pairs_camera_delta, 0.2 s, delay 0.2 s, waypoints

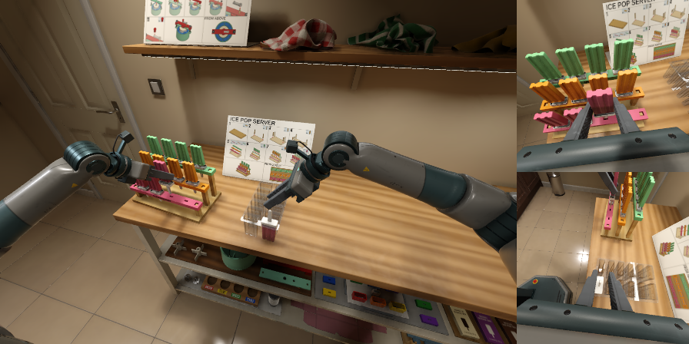R 37 88 604, -55 52 65, 34 -57 75, 26. L -345 12 722, 25 17 95, 94 21 -29, 46. Base. Head 14 37. Camera 1490, 0 -80 -60

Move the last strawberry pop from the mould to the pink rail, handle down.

R: position x=+1 y=+10 z=+7 rotation rx=-0.6 ry=+0.5 rz=-0.8 | L: position x=-1 y=+8 z=+7 rotation rx=+0.2 ry=-0.3 rz=+0.0 grip=-3 | base forward=+0 left=+0 turn_left=+0.0 | head pan=+0.0 tilt=+0.1
